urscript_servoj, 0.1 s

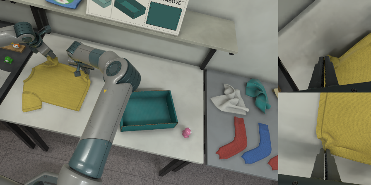R joints 107 11 -127 80 -85 53 68, 754 -55 805, 31 -1 -95, -1 100 -1, 4. L joints 84 30 -82 85 -110 76 23, 778 147 843, 37 -11 -92, -51 -85 -10, 5. Torso joints 586. Base. Camera 96 -346 1745, 54 -2 -84, 19 -97 14
servoj([1.8627, 0.1876, -2.2194, 1.4036, -1.4754, 0.9290, 1.1811]) # right
rq_move(246) # right
servoj([1.4635, 0.5299, -1.4355, 1.4855, -1.9217, 1.3278, 0.4084]) # left
rq_move(246) # left
set_torso([0.586])
set_base([0.000, 0.000, 0.0000])

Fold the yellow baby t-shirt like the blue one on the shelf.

servoj([1.8968, 0.2087, -2.2327, 1.5372, -1.6413, 0.9000, 1.3674]) # right
rq_move(244) # right
servoj([1.4630, 0.5929, -1.4374, 1.6568, -1.9898, 1.3292, 0.5206]) # left
rq_move(244) # left
set_torso([0.584])
set_base([0.000, 0.000, 0.0006])
